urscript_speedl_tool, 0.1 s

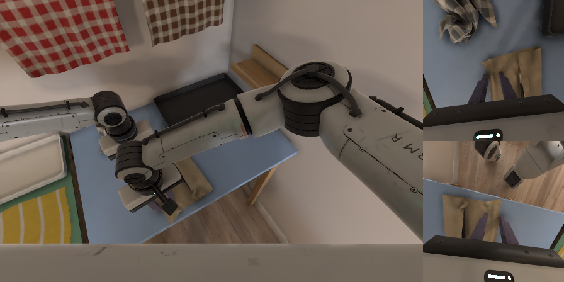R -136 554 156, 0 100 0, -82 0 -57, 33. L -225 555 289, -1 100 2, 84 0 55, 33. Base. Head 0 56. Camera 570, 0 83 56, 100 0 0

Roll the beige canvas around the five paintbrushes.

speedl(in_tool([0.000, -0.001, 0.006, 0.00, 0.00, 0.00]), a=5) # right
rq_move(189) # right
speedl(in_tool([0.000, -0.001, 0.015, 0.00, 0.00, 0.00]), a=5) # left
rq_move(195) # left
set_base([0.000, 0.000, 0.00])
set_head([0.00, 0.00])
